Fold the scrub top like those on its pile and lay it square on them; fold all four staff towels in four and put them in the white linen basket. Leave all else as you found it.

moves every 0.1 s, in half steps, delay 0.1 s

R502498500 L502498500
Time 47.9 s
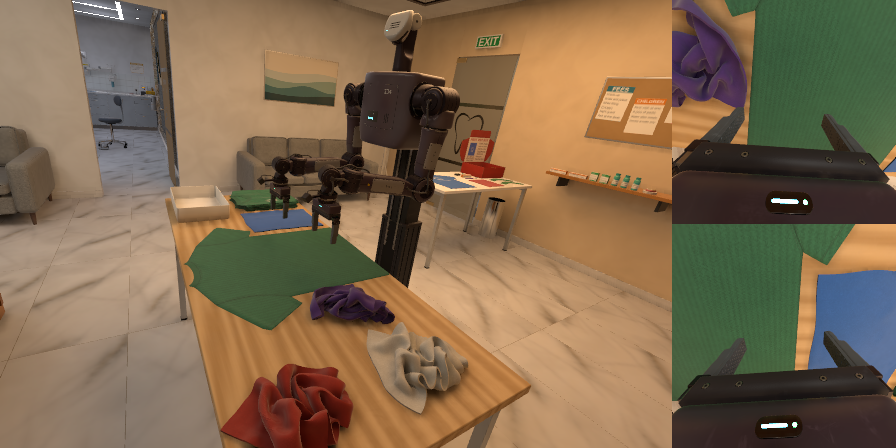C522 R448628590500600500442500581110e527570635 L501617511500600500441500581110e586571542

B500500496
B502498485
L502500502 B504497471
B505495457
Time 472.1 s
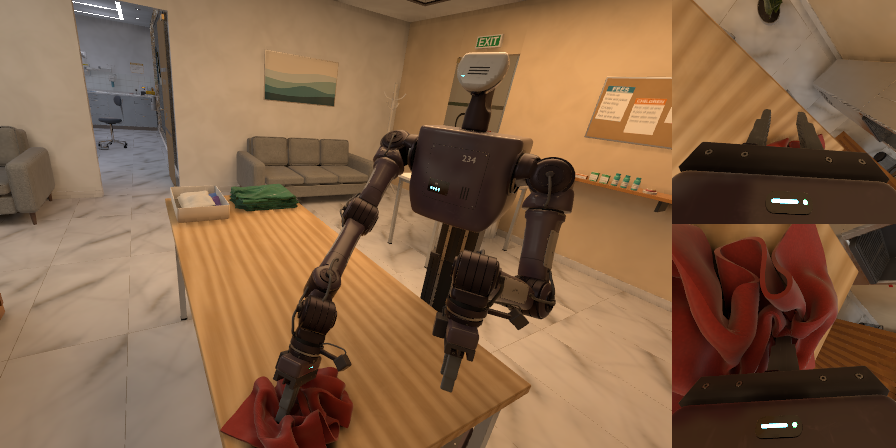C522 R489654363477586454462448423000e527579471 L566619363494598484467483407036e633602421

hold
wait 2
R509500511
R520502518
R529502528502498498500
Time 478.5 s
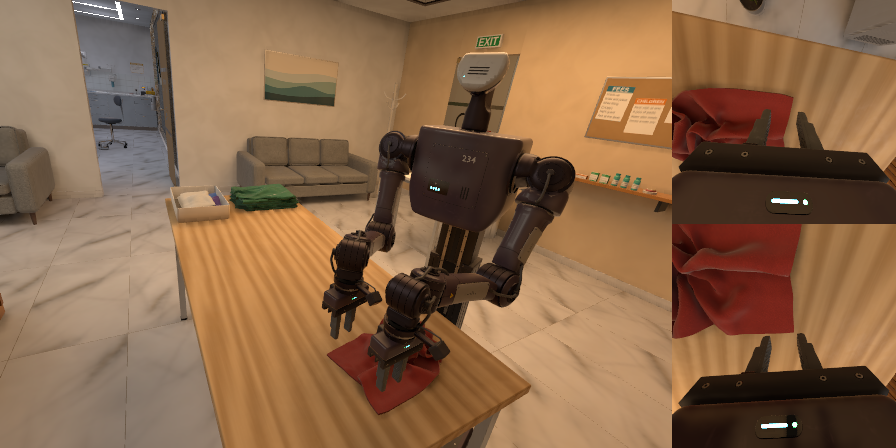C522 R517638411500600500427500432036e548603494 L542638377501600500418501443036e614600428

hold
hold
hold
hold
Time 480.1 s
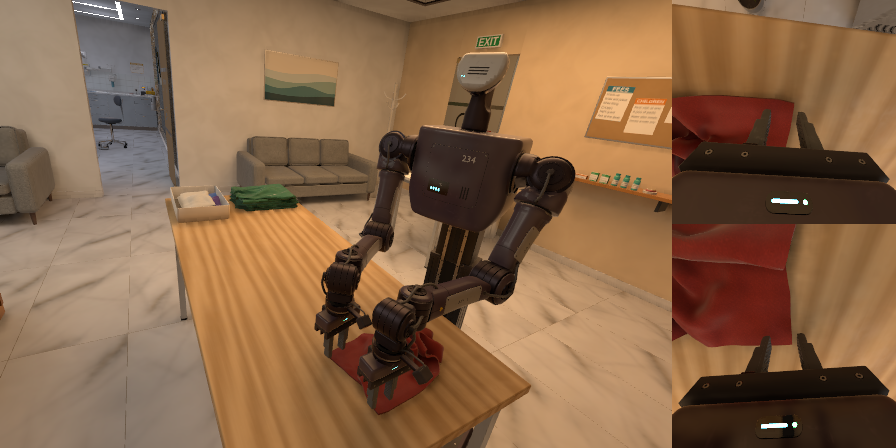C522 R516654412503600503428504431036e547603495 L541654378504600503415505448036e612600430

R498522504 L498522504
hold
hold
hold
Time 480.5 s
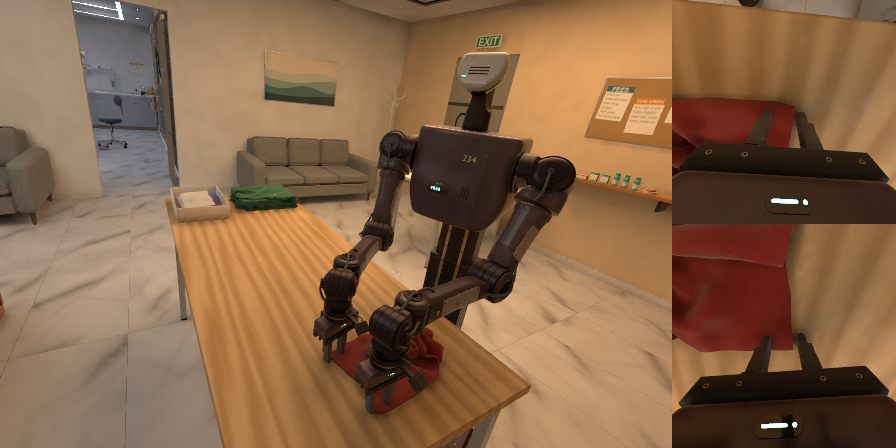C522 R516656412503600503428505431036e546603494 L541656378505600503414506449036e611599430

R500508504500500500493 L502506502500500500493
hold
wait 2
L500506500
hold
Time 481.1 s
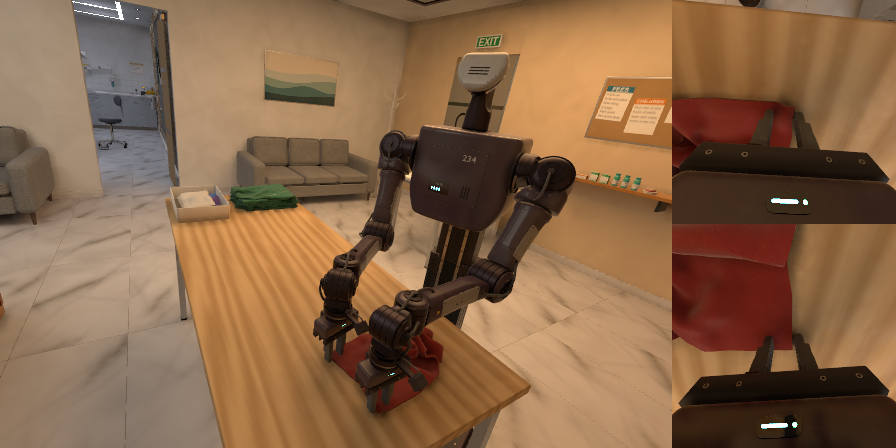C522 R516656412504600504428505431029e547603494 L541656378505600503414506449029e611599430

R500508502500500500492 L502506500500500502492
R503508506 L504506502
R505508508500500502493 L506506503498500500493
R507508509 L509506505
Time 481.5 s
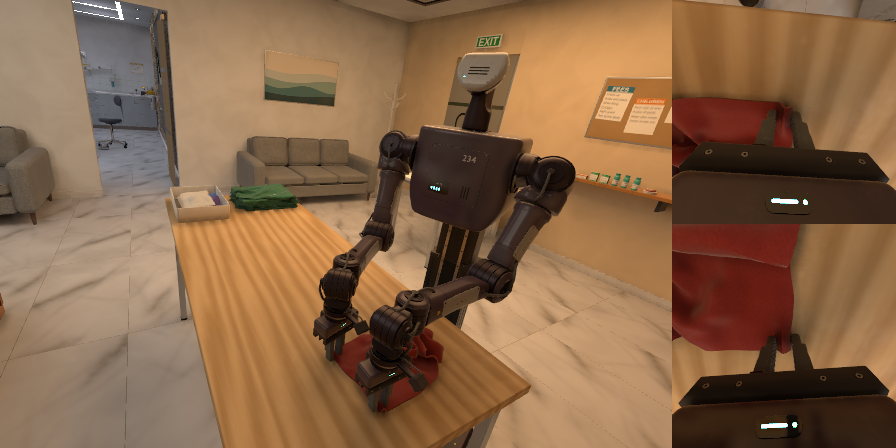C522 R516656412504600504428506431016e547603494 L541656378505600503414506449016e611599430

R507508507500500500493 L509506505500500500493
R509508509500500500493 L513506507500500500493
R507508509 L510506505
R509508511500500500495 L511506507
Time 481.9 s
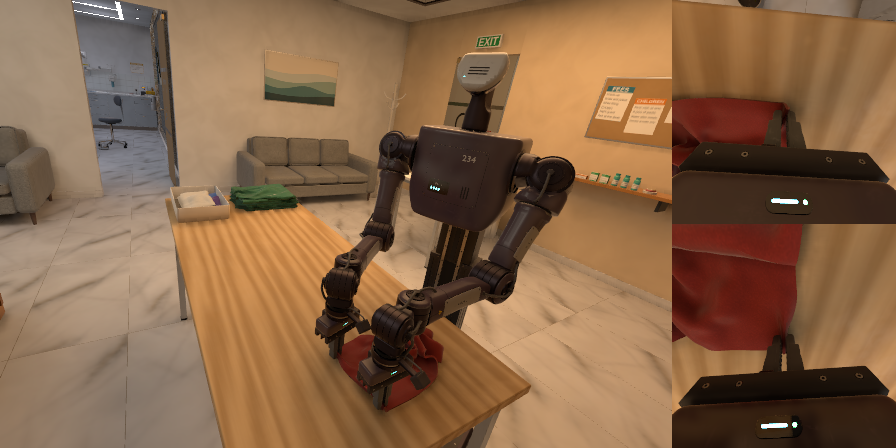C522 R517656413503600503428505431006e548604496 L542656379505600502414505450006e613601431

R509508511 L513506507
R509508509 L513506507
hold
R505508508
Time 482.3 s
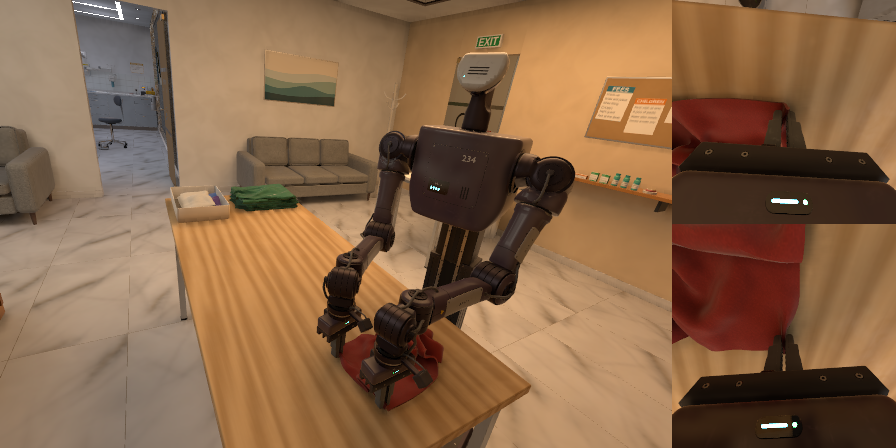C522 R518656414504600503428505431004e548604497 L544656380505600502414505449006e614601431

hold
R505508506 L506506503
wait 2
R503480506497500506500 L506478503497496506500
R503450508489500513500 L508450501493494515500
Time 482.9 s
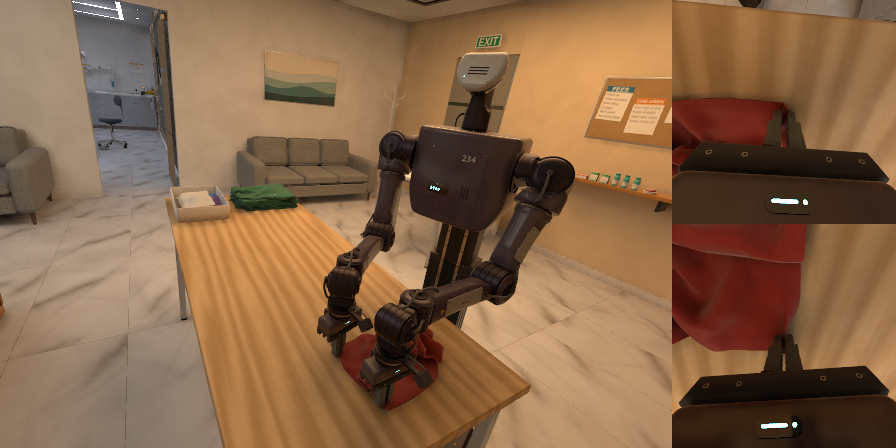C522 R518656414504600503428505431004e548605497 L544656380505600502414505449006e614601431

R503430508485500515500 L508430501490492519500
R501426508485500515500 L508426503488492519500
R497426506483498518500e481504530 L504426504486490519500
R491428507482496520500e473504533 L504428504484490520500
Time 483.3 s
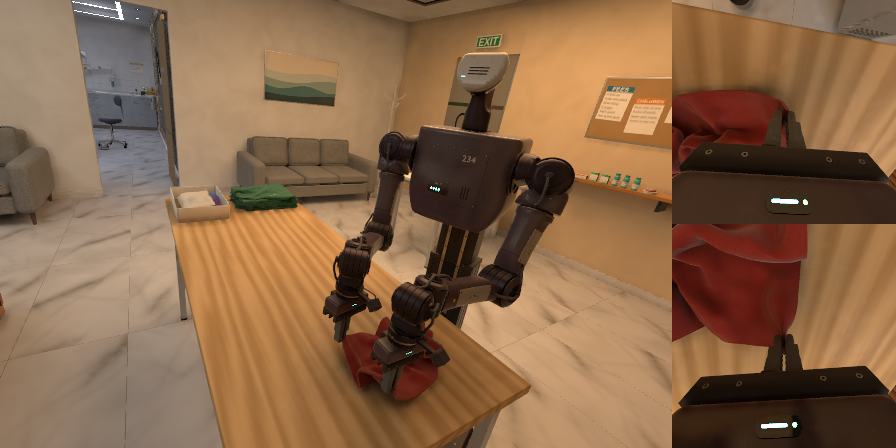C522 R518641416491599492428488431004e547607506 L545641380490599494418488444006e623605435

R489428507480496520500e473504531 L504426504484488520500
R487424507480498520500e472502527 L507424505484488522500
R485422509480498520500e468498525 L509422507484488522500
R485422509482496520500e468496523 L510422505484488522500
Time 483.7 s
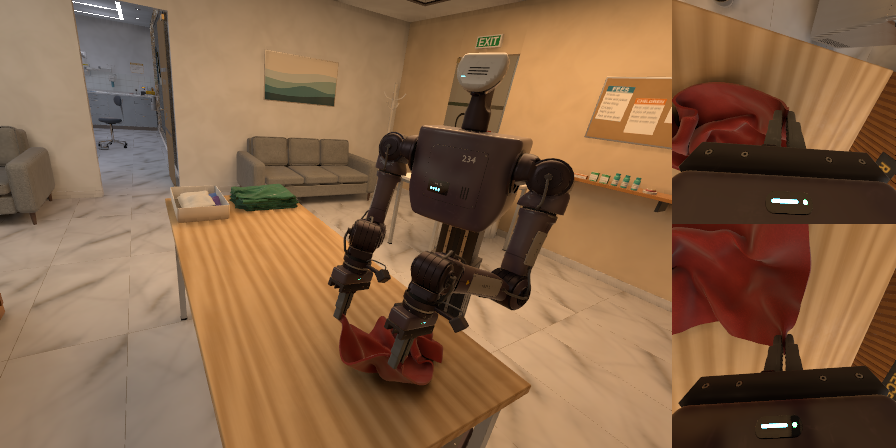C522 R515625417477595477433468433004e541608513 L546625381476595480426469440006e631607435

R483422512481494518500e470496521 L507422507482488520500
R479420512480494518500e472496521 L505420512480488520500
R477418512478494520500e476496520 L505418516480488520500
R475416514480494520500e478494518 L506416518480488520495
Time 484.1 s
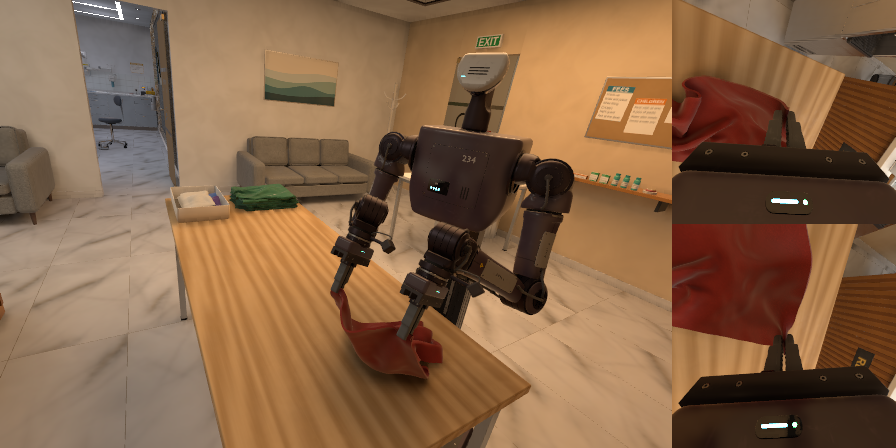C522 R511608419466586463442450436004e535607517 L548607383464586464438449440006e640606427

R479414514480494518500 L506416520482486520500
R485414513480494518500 L506414520481488518500
R495412514480496518500 L510412519481494518500e514464436
R503410516481500518500 L512410519483498516500e508470451
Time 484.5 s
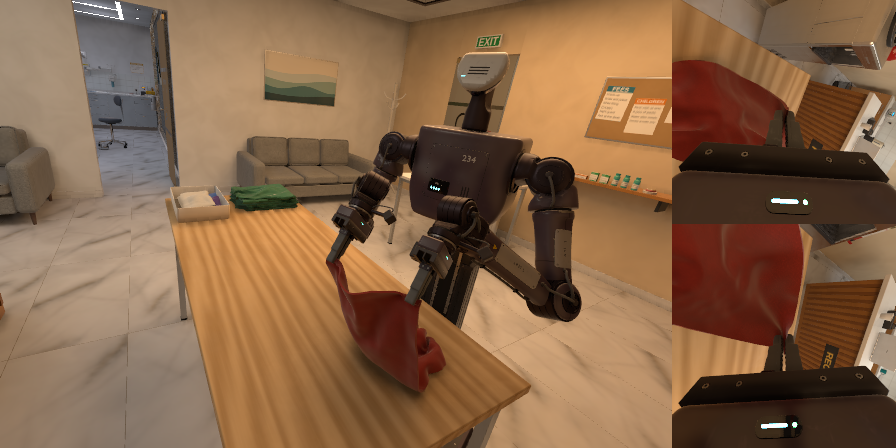C522 R507589422457574449452433443004e531606520 L549589387457574449452433444004e646597411

R514408519481500516500 L514408521483500516500e502468458
R518414519483500514500 L516414519483500514500e498468460
R515448513489500509500 L511448511489500509500
R507482505 L504482504
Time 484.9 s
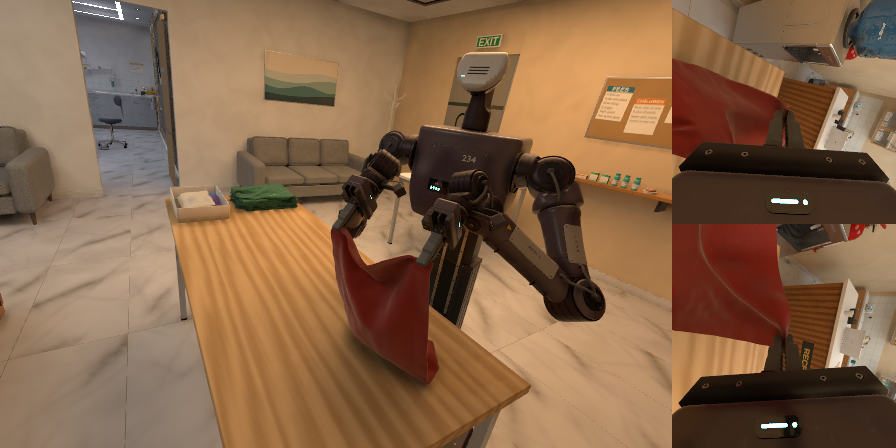C522 R509572425450563441459423451004e525603518 L552572390450564441459423452004e646592403

hold
hold
hold
hold
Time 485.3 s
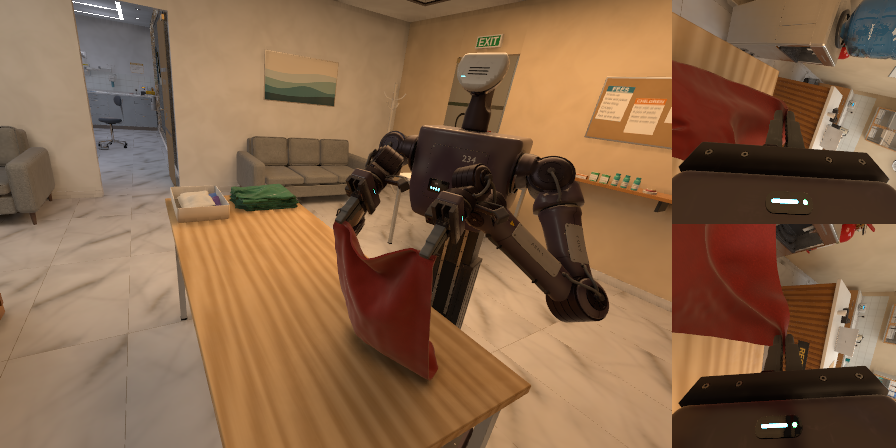C522 R510570426449562440461421453004e524603518 L552570390449562440460422453004e646591402

L502498504
R504496504 L503498506
L502498504
R502498502
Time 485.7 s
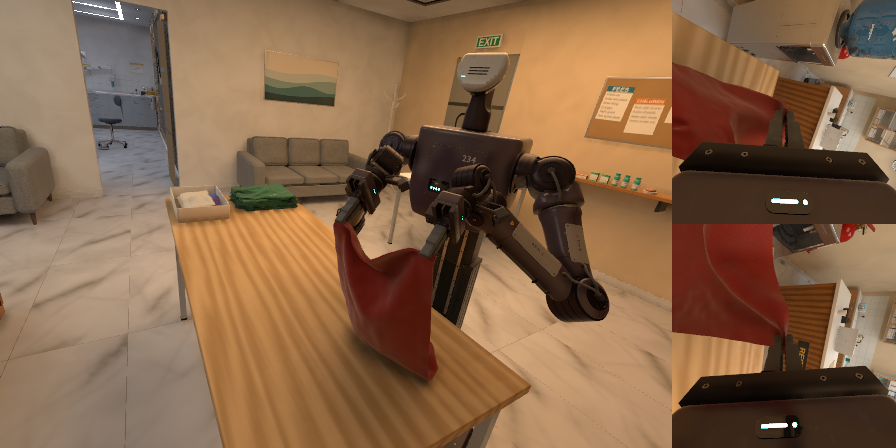C522 R510569426449562440461421453004e524602518 L552570391449562440460422453004e646591402

hold
hold
hold
hold
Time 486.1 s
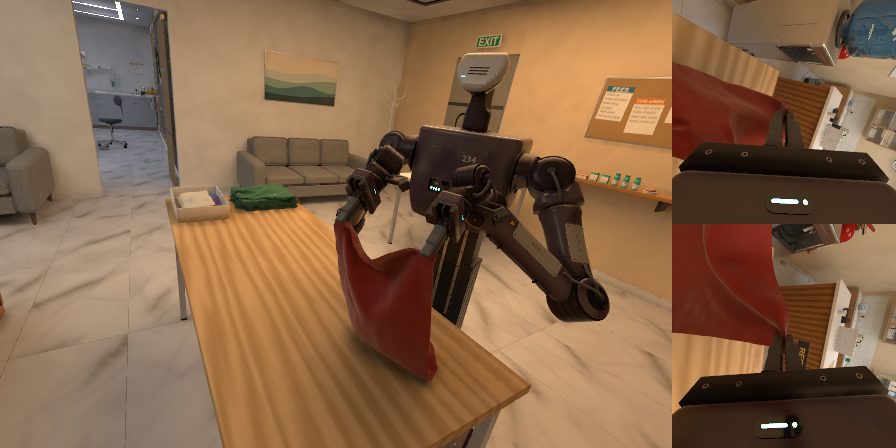C522 R510570426449562440461421453004e524602518 L552570391449562440460422453004e646591402

hold
hold
hold
R500492502e502494500 L500492502e500494500
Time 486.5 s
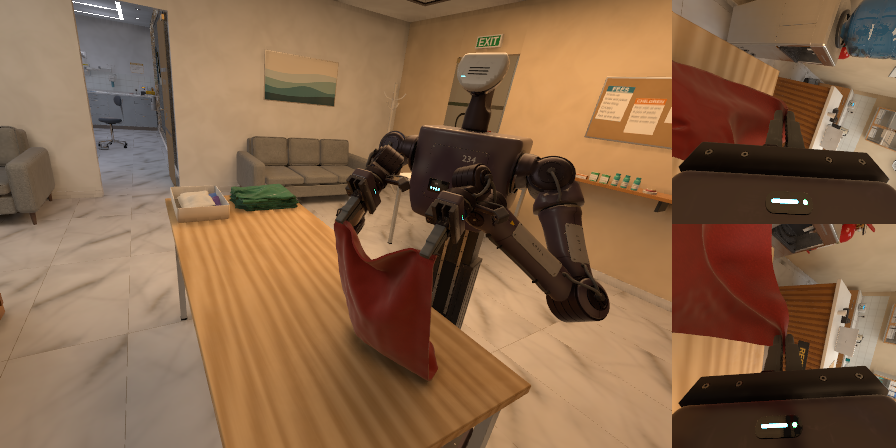C522 R510570426449562440461421453004e524602518 L552570391449562440460422453004e646591402

R500482502e502482500 L500480502e500482500
R502470502e500470500 L502468502e500470500
R502458502e498462498 L502458502e498464500
R502448502e499458490 L502450502e492460501
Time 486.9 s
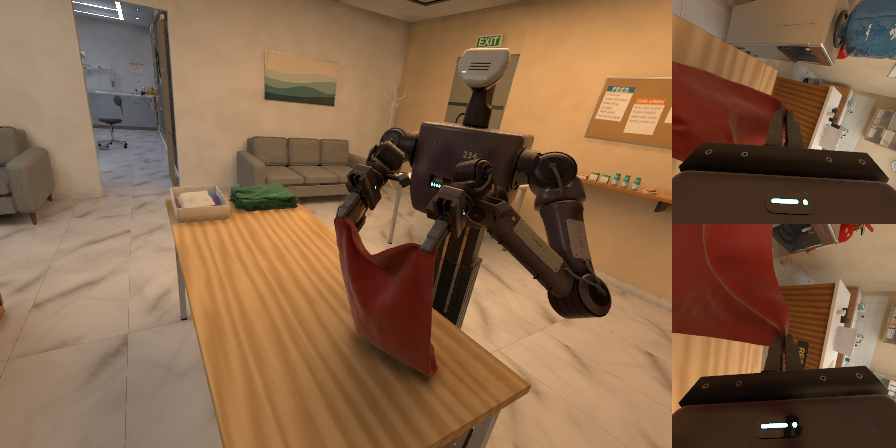C522 R510565426449562440460421453004e524597517 L552565391449562440460422453004e646585402

R500450502e501458492 L502450502e492460501
R500456502e500460498 L500456502e496460500
R502460502e500460500 L500458502e500460500
R502458502e498460500 L500458504e500460502
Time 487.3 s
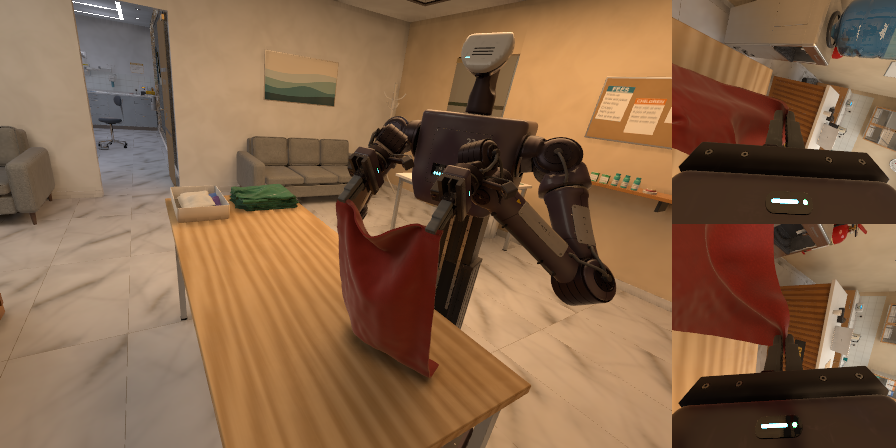C522 R510555426449562440460421453004e524588516 L552554391449562440460422453004e645576402

R502458502e498458500 L502458504e500460502
R502458502e500460500 L502458502e500460502
R500458502e500460500 L502458502e500460502
R500460502e498460502 L500460502e500460502
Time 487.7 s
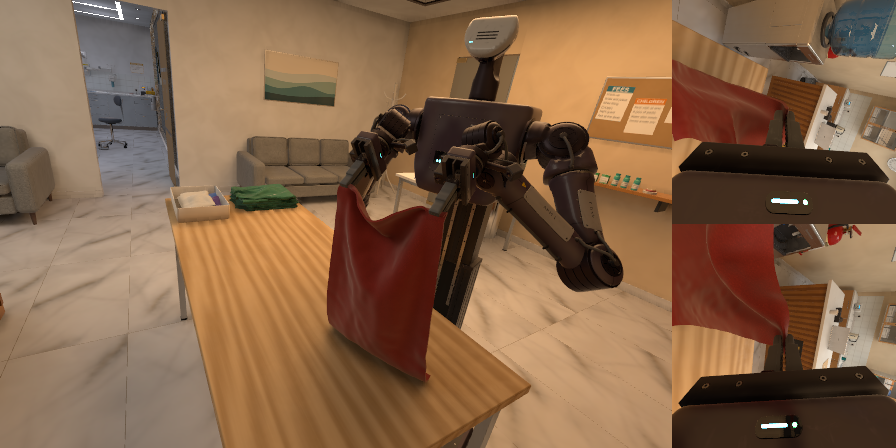C522 R510545426449562440460421453004e524579516 L552545391449562440460422453004e645567402

R502458504e498460502 L500458502e500460500
R502458504e498460502 L502458502e500460500
R502458502e498460500 L502460502e500462502
R502460502e500460500 L502460504e500462502
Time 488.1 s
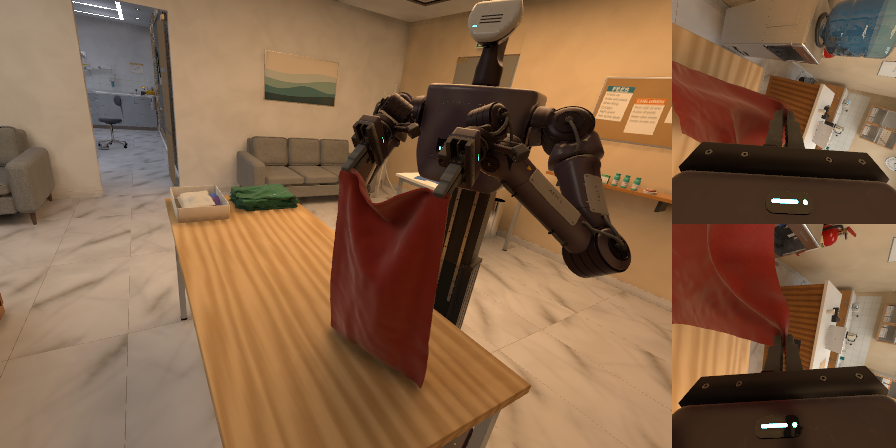C522 R510537426449562440461421453004e524570516 L552536391449562440460422453004e645559402

R500466502e499460506 L502464502e504462502
R500476502e495464516 L500476502e510464503
R502488502e497480512 L500490502e508480501
Re498494502 L502496504e502496502
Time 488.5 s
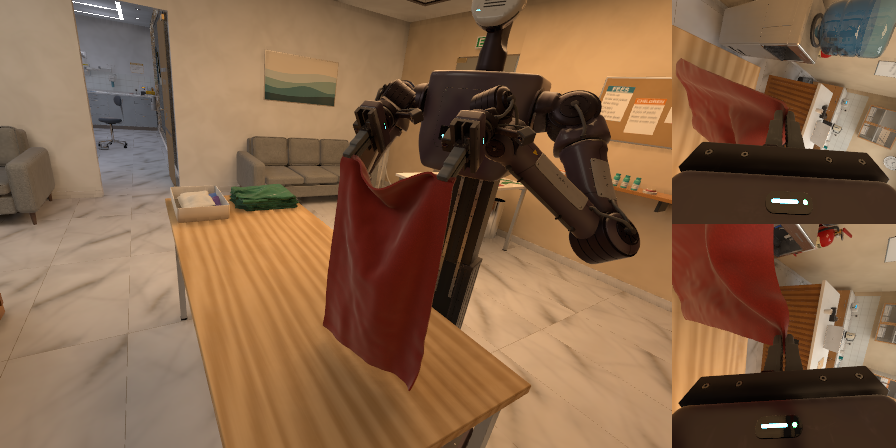C522 R510530426449562440461421453004e524563518 L552530391449562440460422453004e647551402

hold
R500496502
hold
hold
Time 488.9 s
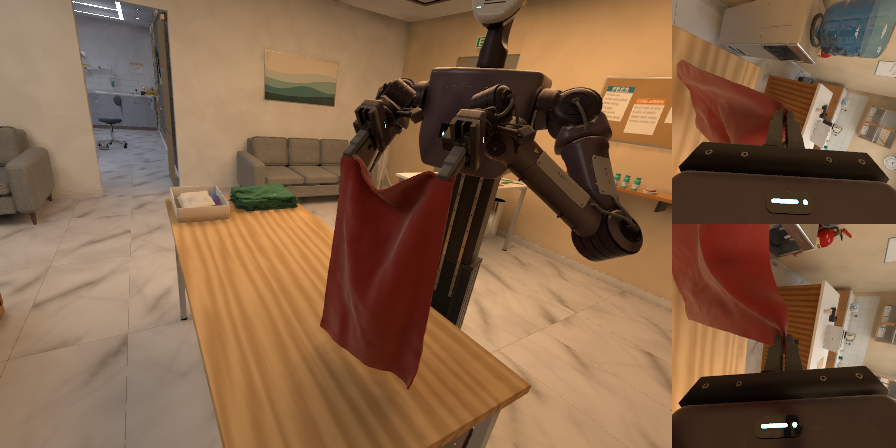C522 R510531426449562440461421453004e524563518 L552530391449562440460422453004e646552403

hold
hold
hold
hold
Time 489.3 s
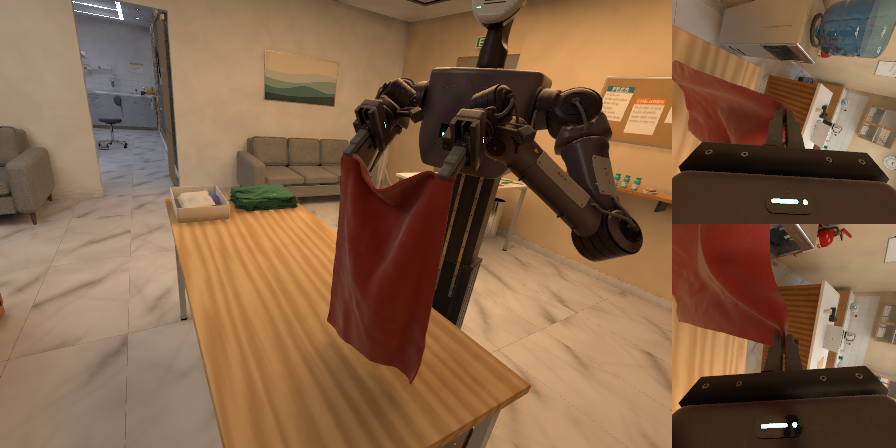C522 R510530426449562440460421453004e524563518 L552530391449562440460422453004e646552402

hold
hold
hold
hold
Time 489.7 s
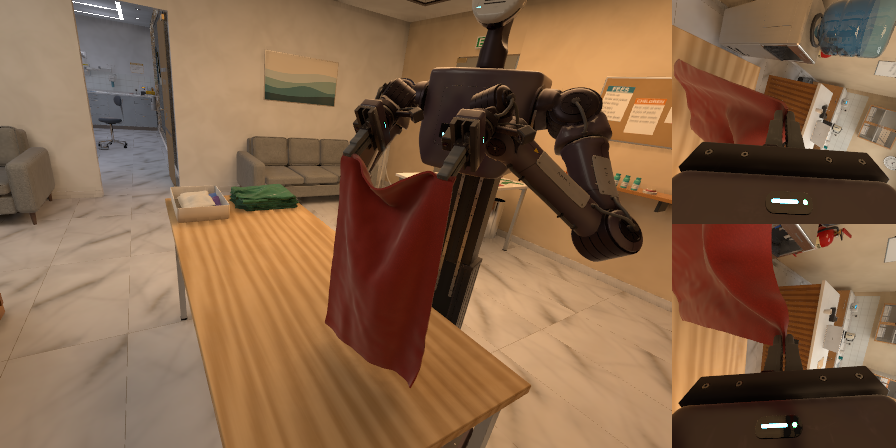C522 R510530426449562440461421453004e524563518 L552530391449562440460422453004e646552402

hold
hold
hold
hold
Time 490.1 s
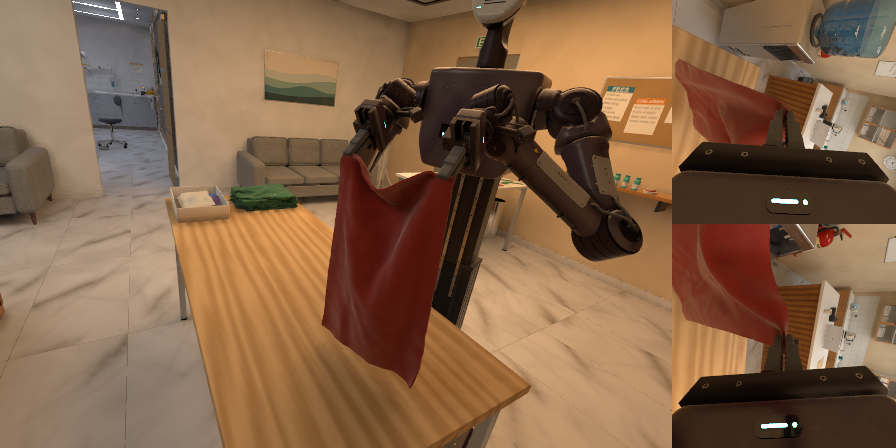C522 R510530426449562440461421453004e524563518 L552530391449562440460422453004e646552402

hold
hold
hold
hold
